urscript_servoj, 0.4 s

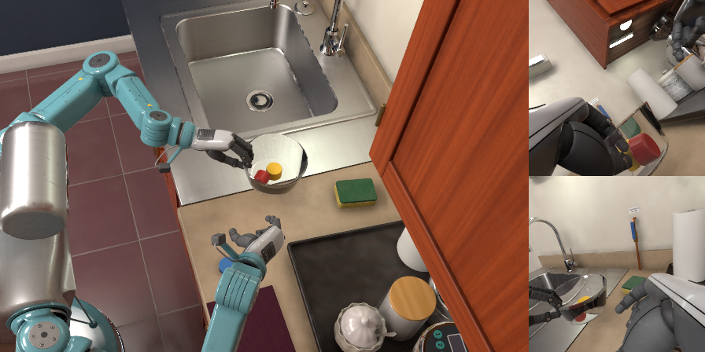R joints 93 43 -32 102 87 -77 64, 593 -131 156, -8 79 -61, 99 11 1, 46, tips 15 5 124, 15 88 126, 7 44 74. L joints 108 44 -75 122 26 -56 72, 638 64 101, 62 -34 -71, -66 27 -70, 0, tips 15 -39 124, 21 -57 125, 5 -53 125. Torso joints 113. Camera 352 -705 1266, 23 51 -83, 95 -31 7
servoj([1.6308, 0.7474, -0.5595, 1.7872, 1.5165, -1.3425, 1.1217]) # right
rq_move(134) # right
set_thumb([0.015, 0.005, 0.124]) # right
set_index([0.015, 0.088, 0.126]) # right
set_middle([0.007, 0.044, 0.074]) # right
servoj([1.8910, 0.7723, -1.3058, 2.1302, 0.4607, -0.9853, 1.2609]) # left
rq_move(254) # left
set_thumb([0.015, -0.039, 0.124]) # left
set_index([0.021, -0.057, 0.125]) # left
set_middle([0.005, -0.053, 0.125]) # left
set_torso([0.113])

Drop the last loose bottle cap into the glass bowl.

servoj([1.3405, 0.9958, -0.4430, 1.9764, 1.6305, -1.2423, 0.9913]) # right
rq_move(135) # right
servoj([1.8865, 0.7740, -1.3040, 2.1347, 0.4474, -0.9853, 1.2661]) # left
rq_move(255) # left
set_thumb([0.016, -0.056, 0.118]) # left
set_index([0.021, -0.050, 0.122]) # left
set_middle([0.005, -0.045, 0.120]) # left
